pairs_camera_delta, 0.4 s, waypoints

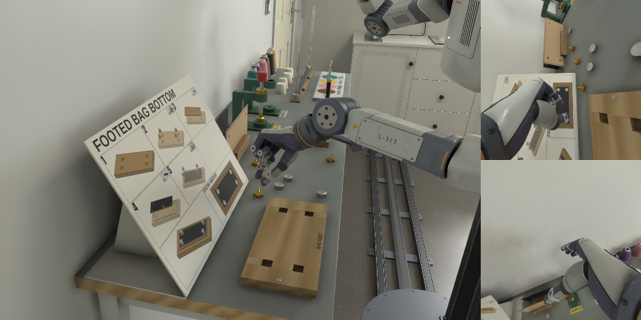R 118 -549 1282, -54 78 -32, -71 -22 67, 96, tips 15 -12 123, 21 106 124, 4 106 125, -13 107 122, -28 104 102. L 49 35 924, -54 81 23, 35 46 -82, 7, tips 15 -31 125, 15 -62 125, 6 -43 75, -10 -40 66, -22 -39 60. Base. Camera 515, 2 -90 -43

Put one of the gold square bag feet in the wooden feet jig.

R: position x=+0 y=+0 z=+0 rotation rx=+0.0 ry=-0.1 rz=+0.0 | L: position x=-3 y=+8 z=+64 rotation rx=+1.7 ry=-11.8 rz=-4.7 grip=+1 thumb thumb_x=+0 thumb_y=+0 thumb_z=+0 index index_x=+0 index_y=-1 index_z=+0 middle middle_x=+0 middle_y=+0 middle_z=+0 ring ring_x=+0 ring_y=+0 ring_z=+0 little little_x=+1 little_y=+1 little_z=+0 | base forward=+0 left=+0 turn_left=+0.0
